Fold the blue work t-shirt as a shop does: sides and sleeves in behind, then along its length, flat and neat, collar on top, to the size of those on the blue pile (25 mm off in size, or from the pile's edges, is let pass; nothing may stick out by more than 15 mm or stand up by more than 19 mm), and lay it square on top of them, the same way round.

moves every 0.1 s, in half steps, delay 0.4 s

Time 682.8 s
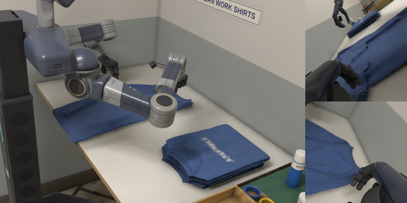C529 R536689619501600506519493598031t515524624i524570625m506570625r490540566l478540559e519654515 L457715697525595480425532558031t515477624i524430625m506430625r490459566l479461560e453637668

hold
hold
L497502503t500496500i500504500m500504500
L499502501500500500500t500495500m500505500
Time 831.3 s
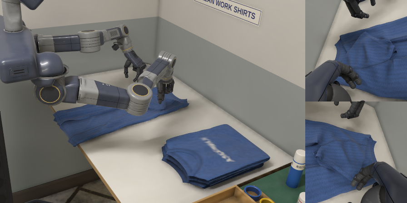C529 R523700624499598482510518598032t515523624i523570626m506570625r490540566l478539560e497655535 L486700679483598506407482532031t515477624i524430625m506430625r490460566l479461560e441634619

R497498497
B505500500
B515500500
B527500500
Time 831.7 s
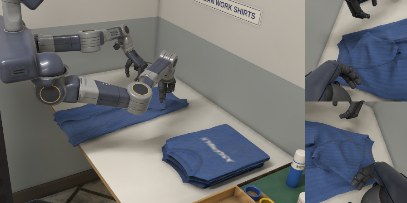C529 R524700625499599483510517598032t515523624i523570626m506570625r490540566l478539560e497655536 L487700680484599505406483531031t515477624i524430625m506430625r490460566l479461560e441634620

B536500499
B541500499
B539500500
L494494497 B533500500
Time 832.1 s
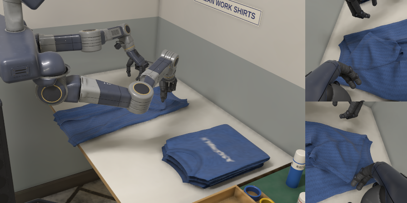C529 R527699626499599483510517598032t515523624i523570626m506570625r490540566l478539560e499655537 L490699681484599506406483531031t515477624i524430625m506430625r490460566l479461560e443634621

B522500500
B510500500
hold
hold
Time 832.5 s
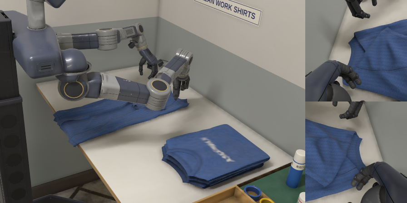C529 R542701636498598483510517598032t515523624i523570626m506570625r490540566l478539560e513655546 L505701692483598505407483531031t515477624i524430625m506430625r490460566l479461560e457634630

hold
hold
hold
hold
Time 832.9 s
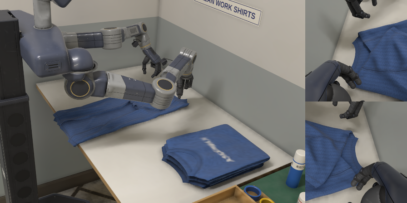C529 R545700638499599483510517598032t515523624i523570626m506570625r490540566l478539560e518655549 L508700693484599506406483531031t515477624i524430625m506430625r490460566l479461560e462634633

hold
hold
hold
R497504503 L500504497
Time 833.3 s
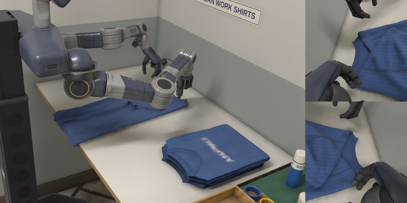C529 R545700638498599483510517598032t515523624i523570626m506570625r490540566l478539560e518655549 L508700693484599505406483531031t515477624i524430625m506430625r490460566l479461560e462634633

R497508508497502500500 L503508494500498503500
R494510511 L503512492501498504500
R494512511497502500500 L503514492501498504500
R494514511497502500500 L503514492501496504500
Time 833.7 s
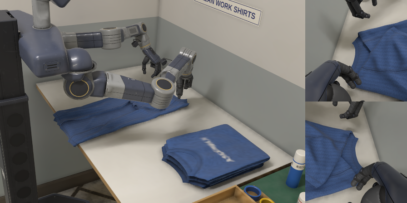C529 R545700638499599483510517598032t515523624i523570626m506570625r490540566l478539560e518655549 L508700693484599506406483531031t515477624i524430625m506430625r490460566l479461560e462634633

R495516513497504500500 L503516492501496504500
R494518514496504501500 L505518490501498504500
R493518513 L506518492503498506500
R494518511497502500500 L504518493503496506500
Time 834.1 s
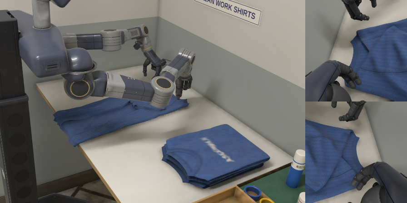C529 R544703640498598481512519597032t515523624i523570626m506570625r490540566l478539560e517655552 L509703692481598506407480529031t515477624i524430625m506430625r490460566l479461560e462636632

R495520510497504500500 L503520492503496506500
R496520507496504501500 L502522493501496504500
R497520506494504500500 L502520496501496504500
R498520504 L500520497501498504500
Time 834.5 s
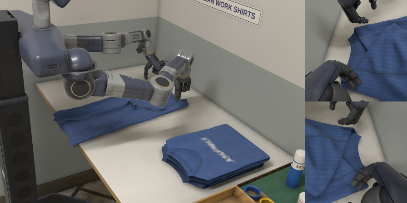C529 R544707643497598478514522597032t515523624i523570626m506570625r490540566l478539560e516656556 L511707690477597506407476527031t515477624i524430625m506430625r490460566l479461560e462639631

R497520503497502500500 L500520497501498504500
R497520500 L499520499
R496520498 L499518499e498508507
R497518500 L499516499e498508507
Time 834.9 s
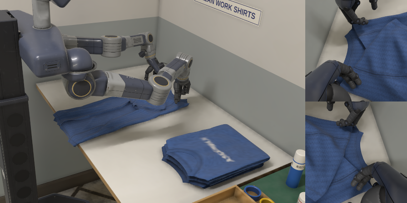C529 R543712645496597475517525595032t515523624i523570626m506570625r490540566l478539560e515657560 L511712689472596507407472524031t515477624i524430625m506430625r490460566l479461560e462642631

R497516500499500499500 L499514499501500501500e498506507
R497514500 L497514500e498506507
R497510500499500501500 L499512499e500512508
R497506500 Le498510504
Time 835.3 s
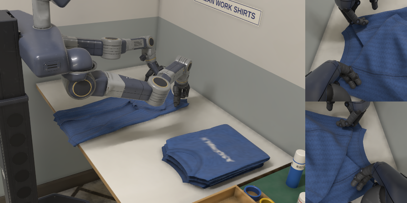C529 R543716645495596474517527595032t515523624i523570626m506570625r490540566l478539560e514659562 L512716689471595507407470523031t515477624i524430625m506430625r490460566l479461560e462645631

hold
Li500499500
Ri501501500
R497500497 L497500500
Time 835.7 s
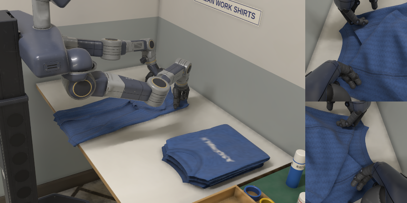C529 R543719645495596473517528595031t515523624i523570625m506570625r490540566l478539560e513660563 L512719689470595507408469523031t515477624i524431625m506430625r490460566l479461560e462646632

R499500496 L496500501i500498501
R500500494 L494500505m500499501
R500500494 L493500507
L493500507
R502500496 L493502507
R502500496 L493502507
